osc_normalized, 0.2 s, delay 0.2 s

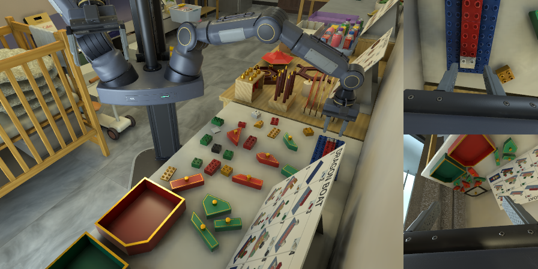R 494 -51 437, 63 12 -77, -19 98 0, 110. L 419 696 66, 1 0 -100, -56 -83 0, 44. Base. Camera 1154 158 692, -78 4 -63, 8 100 -3

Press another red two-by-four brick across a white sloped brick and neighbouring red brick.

[0.000, 0.000, 0.000, 0.000, 0.000, 0.000, -1.00, -0.027, -0.299, 0.012, 0.001, -0.002, -0.007, 0.25, 0.000, 0.000, 0.000]
